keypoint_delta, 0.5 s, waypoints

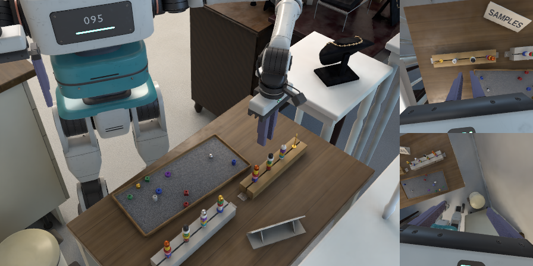R -378 582 643, 0 100 0, -95 0 -30, 128. L 181 858 817, 1 100 -1, -67 0 -75, 22. Camera 966, 0 72 70, 100 0 0

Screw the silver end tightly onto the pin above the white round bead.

R500500500500500500500500500 L383547513519500491477500511
